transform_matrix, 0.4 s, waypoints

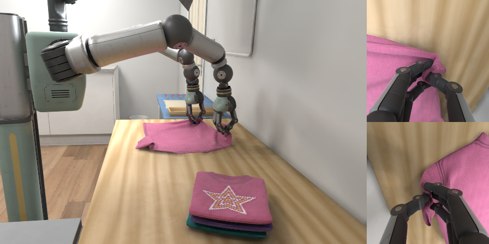R 669 -196 57, 12 -2 -99, -98 18 -12, 0, tips 0 -5 142, 23 1 143, 0 13 147, -23 2 144. L 644 55 37, 14 -3 -99, 97 -18 14, 0, tips 0 4 144, 23 2 144, 0 -14 148, -23 5 143. Base. Camera 104 -1183 398, 34 90 -27, 94 -35 3
right matrix: -0.179 -0.977 0.119 0.669 -0.984 0.178 -0.018 -0.196 -0.003 -0.121 -0.993 0.057; gripper: 0.000; thumb: 0.000 -0.005 0.142; index: 0.023 0.001 0.143; middle: 0.000 0.013 0.147; ring: -0.023 0.002 0.144
left matrix: 0.184 0.973 0.138 0.644 0.983 -0.182 -0.027 0.055 -0.001 0.141 -0.990 0.037; gripper: 0.000; thumb: 0.000 0.004 0.144; index: 0.023 0.002 0.144; middle: 0.000 -0.014 0.148; ring: -0.023 0.005 0.143
base: 0.000 0.000 0.000

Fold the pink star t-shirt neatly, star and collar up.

right matrix: -0.180 -0.962 0.205 0.650 -0.984 0.177 -0.034 -0.192 -0.003 -0.208 -0.978 0.082; thumb: 0.000 0.005 0.137; index: 0.023 0.000 0.143; middle: 0.000 0.000 0.142; ring: -0.023 0.000 0.143
left matrix: 0.182 0.951 0.249 0.639 0.983 -0.175 -0.051 0.056 -0.005 0.254 -0.967 0.045; thumb: 0.000 -0.011 0.136; index: 0.023 0.004 0.142; middle: 0.000 0.002 0.142; ring: -0.023 0.007 0.143
